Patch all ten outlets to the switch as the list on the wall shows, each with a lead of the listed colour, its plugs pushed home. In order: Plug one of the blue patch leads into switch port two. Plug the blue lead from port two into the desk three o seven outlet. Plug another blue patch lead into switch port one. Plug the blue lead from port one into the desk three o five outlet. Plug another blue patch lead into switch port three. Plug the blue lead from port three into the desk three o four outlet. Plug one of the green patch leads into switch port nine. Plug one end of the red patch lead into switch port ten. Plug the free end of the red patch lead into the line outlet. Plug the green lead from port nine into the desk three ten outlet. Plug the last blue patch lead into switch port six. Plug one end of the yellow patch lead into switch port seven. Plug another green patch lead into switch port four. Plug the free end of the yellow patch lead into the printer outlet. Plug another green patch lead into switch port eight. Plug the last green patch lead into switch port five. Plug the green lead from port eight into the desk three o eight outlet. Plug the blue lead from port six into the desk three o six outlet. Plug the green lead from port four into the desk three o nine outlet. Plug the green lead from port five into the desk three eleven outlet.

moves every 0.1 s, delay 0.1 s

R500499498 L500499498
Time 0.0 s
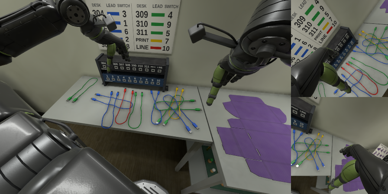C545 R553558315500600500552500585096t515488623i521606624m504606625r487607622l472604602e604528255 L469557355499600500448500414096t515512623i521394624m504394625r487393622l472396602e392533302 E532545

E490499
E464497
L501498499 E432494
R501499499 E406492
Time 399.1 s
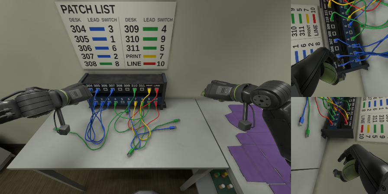C542 R575587347532571563411500545015t515526624i515568625m506543575r490540566l479539560e616597261 L414589341444563553431500428015t515474624i515432625m507456575r490459566l478461559e368550249 E500542

L466524490501484502500
L468532490501484502500
L468535491501484502500
L468535492501485502500
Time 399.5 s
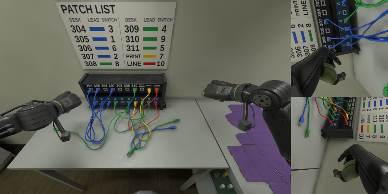C542 R575587347532571563411500545015t515526624i515568625m506543575r490540566l479539560e617597261 L399603336431561539451500413015t515474624i515432625m507456575r490459566l478461559e367554246 E500542

L468536491501485501500
L469535491501485501500
L470535492500486502500
L473534494500487502500
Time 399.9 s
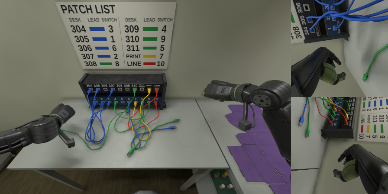C542 R575587347532571563411500545015t515526624i515568625m506543575r490540566l479539560e617597261 L386617332423559525470500405015t515474624i515432625m507456575r490459566l478461559e367557247 E500542

L479531498500490501500
L487524501501493501500
L494512501
hold
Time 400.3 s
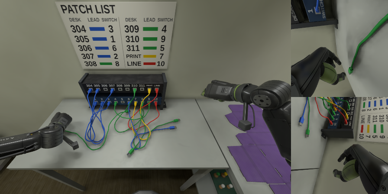C542 R575587347532571563411500545015t515526624i515568625m506543575r490540566l479539560e617597261 L378629331419557514483500401015t515474624i515432625m507456575r490459566l478461559e369560253 E500542

hold
hold
hold
hold
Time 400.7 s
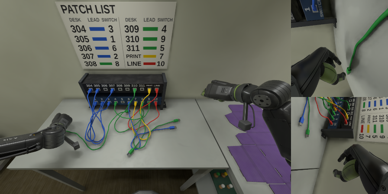C542 R575587347532571563411500545015t515526624i515568625m506543575r490540566l479539560e617597261 L378629331419557514483500401015t515474624i515432625m507456575r490459566l478461559e369560253 E500542

L501499500
hold
hold
L493504498500498500500
L487510497500496500500
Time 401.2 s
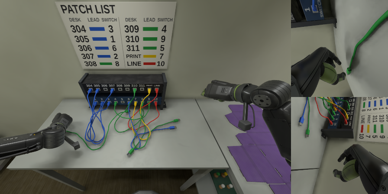C542 R575587347532571563411500545015t515526624i515568625m506543575r490540566l479539560e616597261 L377630331419557513484500401015t515474624i515432625m507456575r490459566l478461559e369560253 E500542

L489513498
L495513499
L499508500
L500502499
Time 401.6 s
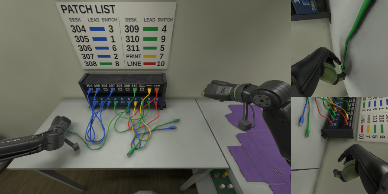C542 R575587347532571563411500545015t515526624i515568625m506543575r490540566l479539560e617597261 L373635331419557511486500401015t514474624i515432625m507456575r490459566l478461559e369561254 E500542

Lt501500500
hold
Lt501496500i500505500
hold
Lt501496500i501506500
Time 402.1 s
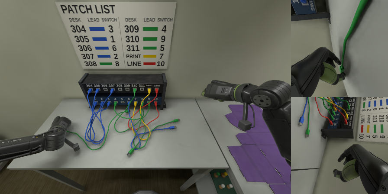C542 R575587347532571563411500545015t515526624i515568625m506543575r490540566l479539560e616597261 L373635331419557512486500401012t514472624i515435626m507456575r490459566l478461559e369561254 E500542

Lt501496500i501506500
Lt501496500i501506500
Li501506500
Lt500496500i501507499
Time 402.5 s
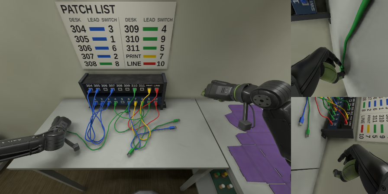C542 R575587347532571563411500545015t515526624i515568625m506543575r490540566l479539560e616597261 L373635331419557512486501401006t515468624i515439626m507456575r490459566l478461559e369561254 E500542

Lt500496500i501507499
Lt501497499
Lt501491497i502512496m500500498r500500498l501500499
Lt502484494i503518493m500500497r500500497l501500497
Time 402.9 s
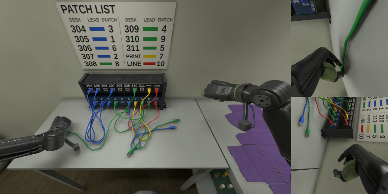C542 R575587347532571563411500545015t515526624i515568625m506543575r490540566l479539560e616598261 L373635331419557512486501401003t515467624i516442626m507456574r490459565l479461559e369561254 E500542

Lt502482494i504520492
Lt502481494m500500497r500500497
Lt502482494m500500497r500500497l501499497
Li501520492m500500497
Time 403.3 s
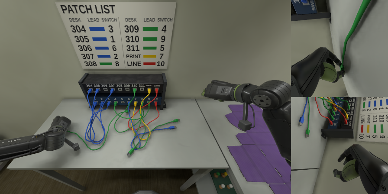C542 R575587347532571563411500545015t515526624i515568625m506543575r490540566l479539560e616598261 L373635331418557512486501401001t515466624i519443626m507456571r490460562l479461556e369561254 E500542

Lm500500497r500500497
Lm500500497r500500497l500500498
Lt503484495i503518493m500500497l500500498
Lt504482494i504520492m500500497r499499498
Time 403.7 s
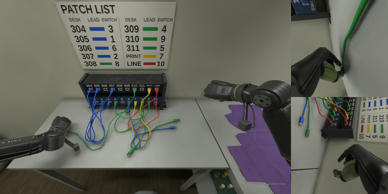C542 R575587347532571563411500545015t515526624i515568625m506543575r490540566l479539560e616597261 L373635331419557512486501401002t514466624i516443626m507456567r491460559l479460553e369561254 E500542

L501488496499503499500m500500497r499499498l500499499
L502468489499508498500m500500497l500499499
L503453484500512498500t503485495i499517493m500499498r500499499
L504449481500515499500t503487496i496516494l500499499
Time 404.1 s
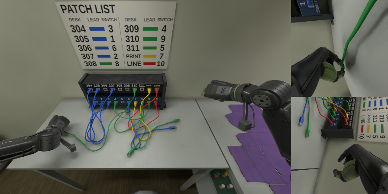C542 R575587347532571563411500545015t515526624i515568625m506543575r490540566l479539560e617597261 L374626328421559517478500402001t514465624i522443626m507456564r490459557l479459552e366559239 E500542

L506450480501516501500t505485495i497517492r500498499
L507451480503516503500t505483494i500519492e503497442
L507452480503517504500t504482494e508496444
L506453480502517504500t502481493
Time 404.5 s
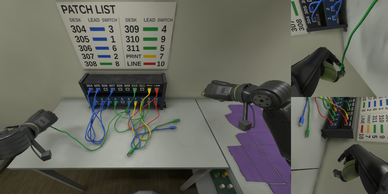C542 R575587347532571563411500545015t515526624i515568625m506543575r490540566l479539560e617598261 L378603319427556540452501412002t518466624i516443626m507455563r490457556l478458551e368558213 E500542

L506454480503517503500
L506454479503517503500
L506457481502515503500
L505462484502513503500t501482494e519464470
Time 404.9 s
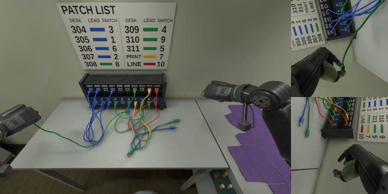C542 R575587347532570563411500545015t515526624i515568625m506543575r490540566l479539560e617598261 L380584312436551557434501425002t518466624i516443626m507455563r490457556l478458551e376549194 E500542

L505466486502513503500e524451477
L505470490502510502500e526441486
L504473496503507502500e514478490
L505476498503507502500e500522489
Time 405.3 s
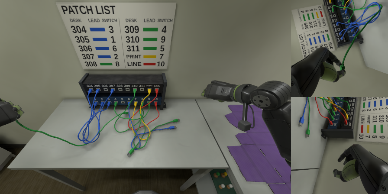C542 R575587347532570563411500545015t515526624i515568625m506543575r490540566l479539560e616598261 L383570307444547569422499437002t518466624i516443626m507455563r490457556l478458551e385532186 E500542

L506478497503507502500e496534491
L509473497504508502500e494535497
L515463499505511503500t499485495i502517494
L520457501507512504500t499490497i502511496
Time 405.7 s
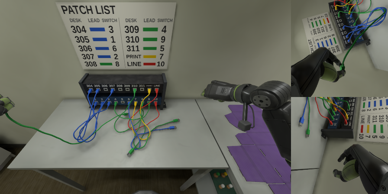C542 R575587347532570563411500545015t515526624i515568625m506543575r490540566l479539560e617598261 L388558306452540578415501447002t517466624i516443626m507455563r490457556l478458551e382547184 E500542

L522456504508511504500t499492498i502510497
L522456505508510504500
L522456506508510504500t499490497i501512496
L522456506509510504500t500487496i501514495
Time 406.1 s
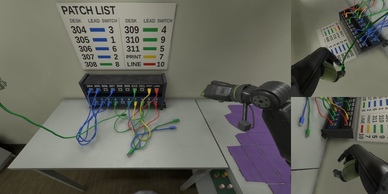C542 R575587347532570563411500545015t515526624i515568625m506543575r490540566l479539560e616598261 L398538307464528589407500462003t516467625i517442626m507455563r490457556l478458551e376551192 E500542

L522456505509510504500t501486495i502515494
L517465504507508503500t501484494i503517493
L509484502t501482493i503519492
L502496501
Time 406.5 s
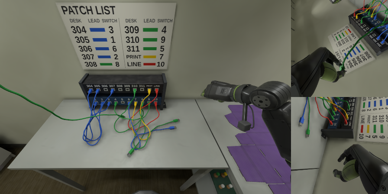C542 R575587347532571563411500545015t515526624i515568625m506543575r490540566l479539560e616598261 L406521310475516595403499474002t516466624i516443626m507455563r490457556l478458551e372552202 E500542

hold
hold
hold
hold
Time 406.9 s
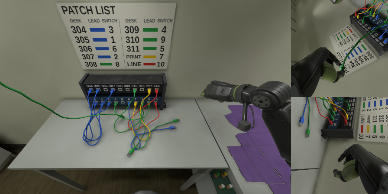C542 R575587347532570563411500545015t515526624i515568625m506543575r490540566l479539560e616598261 L406521310475516595403499474002t516466624i516443626m507455563r490457556l478458551e372552202 E500542

L501501501
hold
hold
hold
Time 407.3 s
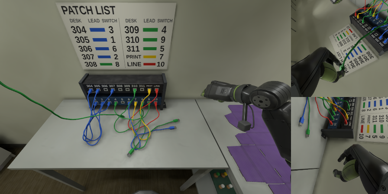C542 R575587347532571563411500545015t515526624i515568625m506543575r490540566l479539560e616598261 L406521310474516595403499474002t516466624i516443626m507455563r490457556l478458551e372552202 E500542

hold
hold
hold
L501497501
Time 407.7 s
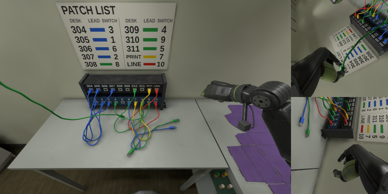C542 R575587347532570563411500545015t515526624i515568625m506543575r490540566l479539560e616598261 L406521310474516595403499474002t516466624i516443626m507455563r490457556l478458551e372552202 E500542

L506487506502500501500
L511477512504501502500e493490525
L513473515505501501500
L514472515506500501500t500484495i503518493
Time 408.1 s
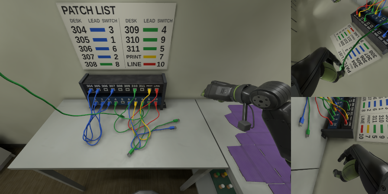C542 R575587347532570564411500545015t515526624i515568625m506543575r490540566l479539560e617598261 L409514314475512596403498475002t516466624i516443626m507455563r490457556l478458551e369548212 E500542

L514472514506500502500t500486496i503516494
L513472514505501502500t500483494i503519492
L510470513506500502500t501481493e504519586
Re500500500 L509469512506499501500e511507573
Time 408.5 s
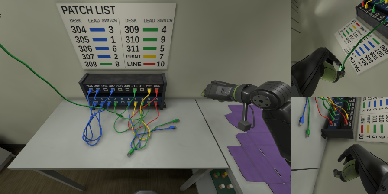C542 R575587347532570563411500545015t515526624i515568625m506543575r490540566l479539560e616598261 L414502320476504597403498476002t515466624i516443626m507455563r490457556l478458551e366554243 E500542

L510467510506500502500e514495555
L509466508506500502500
L507466506506500502500
L506468506505500502500
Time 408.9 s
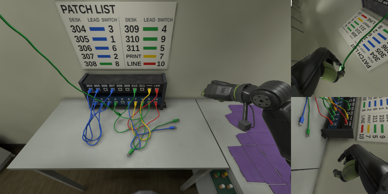C542 R575587347532571563411500545015t515526624i515568625m506543575r490540566l479539560e616597261 L418486325475494597403497475002t515466624i516443626m507455563r490457556l478458551e372549263 E500542

L503479504503500501500
hold
L500498498501500500500
hold
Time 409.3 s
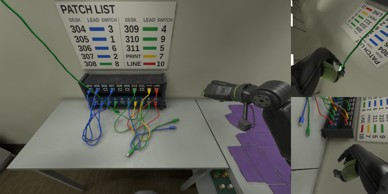C542 R575587347532571563411500545015t515526624i515568625m506543575r490540566l479539560e616598261 L419481327475492597403497475002t515466624i516443626m507455563r490457556l478458551e375546267 E500542

hold
hold
hold
L500499498
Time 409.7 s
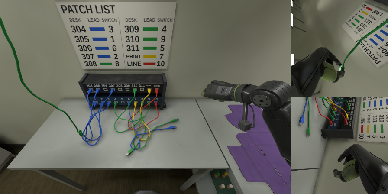C542 R575587347532571563411500545015t515526624i515568625m506543575r490540566l479539560e616598261 L419481327475491597403497475002t515466624i516443626m507455563r490457556l478458551e375546267 E500542

hold
hold
hold
hold
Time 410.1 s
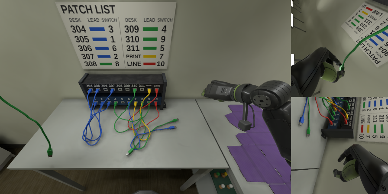C542 R575587347532571563411500545015t515526624i515568625m506543575r490540566l479539560e617598261 L419481326475491597403497475002t515466624i516443626m507455563r490457556l478458551e375546267 E500542

hold
hold
hold
hold
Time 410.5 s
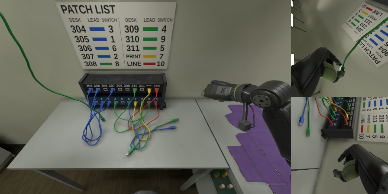C542 R575587347532571563411500545015t515526624i515568625m506543575r490540566l479539560e616598261 L419481326475491597403497475002t515466624i516443626m507455563r490457556l478458551e375546267 E500542

hold
hold
hold
hold
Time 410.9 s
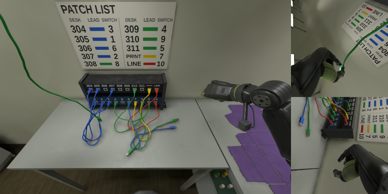C542 R575587347532571563411500545015t515526624i515568625m506543575r490540566l479539560e616598261 L419481326475491597403497475002t515466624i516443626m507455563r490457556l478458551e375546267 E500542

hold
hold
hold
Lt502483494
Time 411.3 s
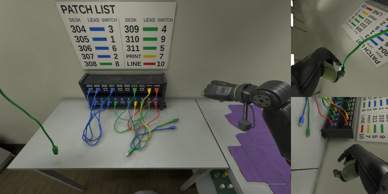C542 R575587347532571563411500545015t515526624i515568625m506543575r490540566l479539560e616598261 L419481326475491597403497475002t515466624i516443626m507455563r490457556l478458551e375546267 E500542

hold
hold
hold
hold
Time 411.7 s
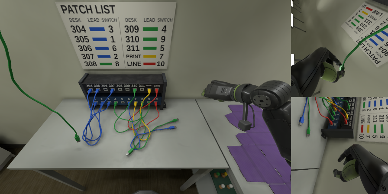C542 R575587347532571563411500545015t515526624i515568625m506543575r490540566l479539560e616598261 L419481326475491597403497475002t515466624i516443626m507455563r490457556l478458551e375546267 E500542

hold
hold
hold
hold
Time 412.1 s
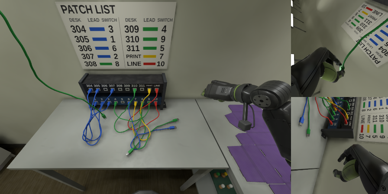C542 R575587347532571563411500545015t515526624i515568625m506543575r490540566l479539560e616598261 L419481326475491597403497475002t515466624i516443626m507455563r490457556l478458551e375546267 E500542

hold
hold
hold
hold
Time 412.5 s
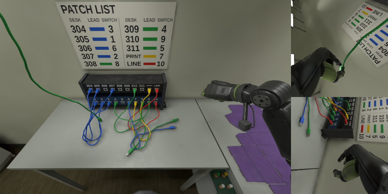C542 R575587347532571563411500545015t515526624i515568625m506543575r490540566l479539560e616598261 L419481326475491597403497475002t515466624i516443626m507455563r490457556l478458551e375546267 E500542

hold
hold
hold
hold
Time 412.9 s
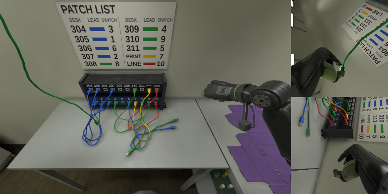C542 R575587347532571563411500545015t515526624i515568625m506543575r490540566l479539560e616598261 L419481326475491597403497475002t515466624i516443626m507455563r490457556l478458551e375546267 E500542

hold
hold
hold
hold
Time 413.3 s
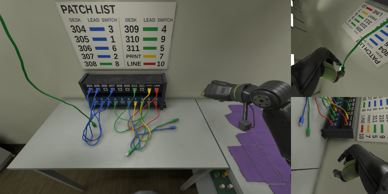C542 R575587347532571563411500545015t515526624i515568625m506543575r490540566l479539560e616598261 L419481326475491597403497475002t515466624i516443626m507455563r490457556l478458551e375546267 E500542

hold
hold
hold
hold
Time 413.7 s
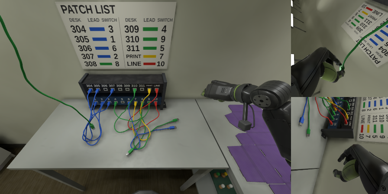C542 R575587347532571563411500545015t515526624i515568625m506543575r490540566l479539560e616598261 L419481326475491597403497475002t515466624i516443626m507455563r490457556l478458551e375546267 E500542

hold
hold
hold
hold
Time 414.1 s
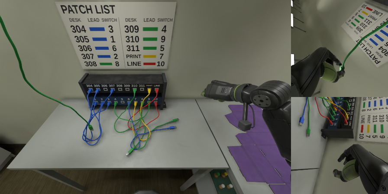C542 R575587347532571563411500545015t515526624i515568625m506543575r490540566l479539560e616598261 L419481326475491597403497475002t515466624i516443626m507455563r490457556l478458551e375546267 E500542

hold
hold
hold
hold
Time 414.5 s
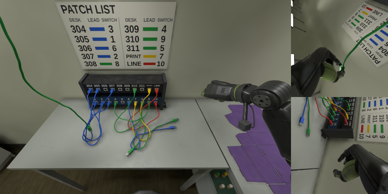C542 R575587347532571563411500545015t515526624i515568625m506543575r490540566l479539560e616598261 L419481326475491597403497475002t515466624i516443626m507455563r490457556l478458551e375546267 E500542

hold
hold
hold
hold
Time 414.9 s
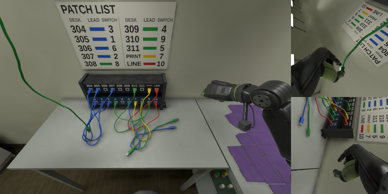C542 R575587347532571563411500545015t515526624i515568625m506543575r490540566l479539560e616598261 L419481326475491597403497475002t515466624i516443626m507455563r490457556l478458551e375546267 E500542

Lt503482494
hold
hold
hold
